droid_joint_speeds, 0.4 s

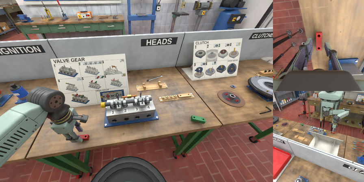R joints -106 96 80 132 78 94 69, 494 220 57, -1 0 -100, 99 -10 -1, 38. Torso joints 611. Base. Head -10 44. Camera 237 -14 544, 71 -12 -69, -17 -98 0

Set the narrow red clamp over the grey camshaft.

[0.00, -0.05, 0.11, 0.02, 0.11, -0.05, 0.00, 0.68, 0.000, 0.000, 0.000, 0.000, 0.00, 0.00]
